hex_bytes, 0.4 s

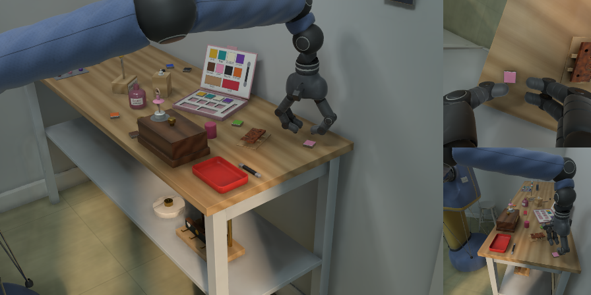R 209 678 1296, 3 100 4, -86 0 51, 29, tips 0 -26 159, 15 25 160, -15 25 160. Base. Camera 717, -1 49 87, 100 3 0

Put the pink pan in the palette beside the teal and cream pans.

8627448847D38447EECFB800800800800800800800800800800800800
